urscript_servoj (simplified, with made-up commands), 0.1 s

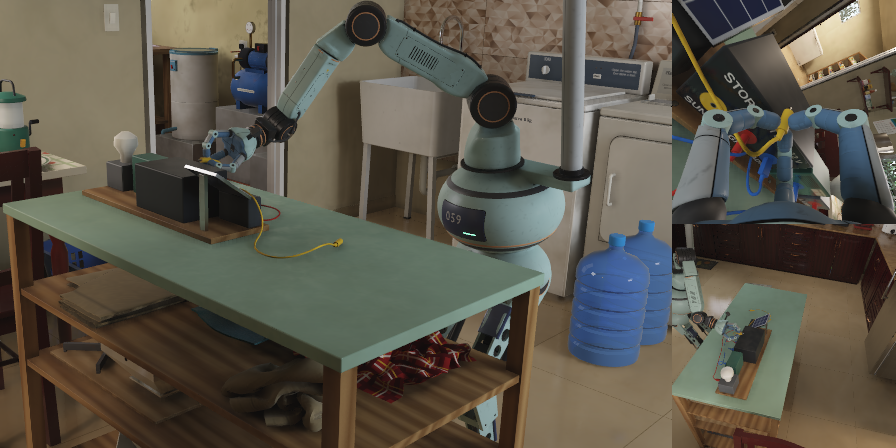R joints 44 48 92 120 60 -87, 601 -362 130, 96 9 -26, 21 -85 48, 10, tips 0 -13 132, 12 7 130, -10 7 131. Torso joints 255. Base. Camera 1652 1353 565, -63 -73 -28, -76 65 3
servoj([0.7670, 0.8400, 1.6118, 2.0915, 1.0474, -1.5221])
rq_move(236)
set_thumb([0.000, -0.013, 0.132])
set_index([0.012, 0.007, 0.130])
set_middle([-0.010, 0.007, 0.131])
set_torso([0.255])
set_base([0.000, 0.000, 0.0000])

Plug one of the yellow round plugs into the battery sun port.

servoj([0.7946, 0.8468, 1.6549, 2.1225, 1.1401, -1.5735])
rq_move(255)
set_thumb([0.000, -0.011, 0.130])
set_index([0.013, 0.007, 0.130])
set_middle([-0.009, 0.003, 0.129])
set_base([0.000, 0.000, -0.0002])
